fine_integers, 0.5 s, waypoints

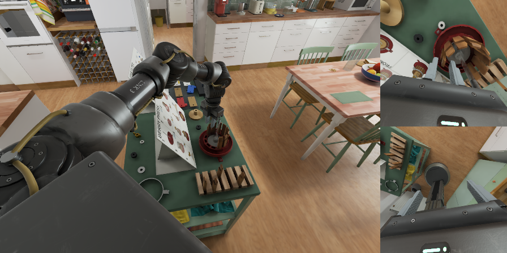R 321 -216 494, 0 0 -100, 0 -100 0, 110. L 645 340 135, 0 1 -100, -19 -98 0, 28. Base. Head 38 46. Camera 113 50 736, 54 43 -72, 62 -78 0
32141,-21581,49415,-31398,31,-4,11000,64477,33995,13470,-31216,3054,46,2803,0,0,0,6698,8106

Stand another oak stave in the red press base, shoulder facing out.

32134,-21597,49412,-31398,30,-7,11000,59600,31371,17244,-31349,-706,21,2803,5,0,-4,6694,8106
